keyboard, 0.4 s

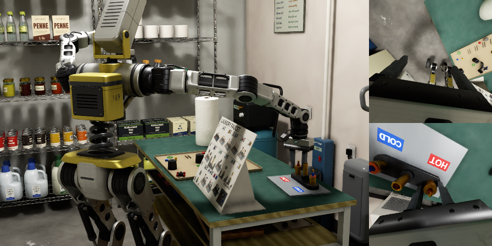R 452 521 1706, 0 100 0, -74 0 68, 38. L -312 172 2227, 0 100 0, 91 0 -41, 110. Base. Camera 581, 0 19 98, 100 2 0

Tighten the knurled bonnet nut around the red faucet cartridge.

R> r2 q47
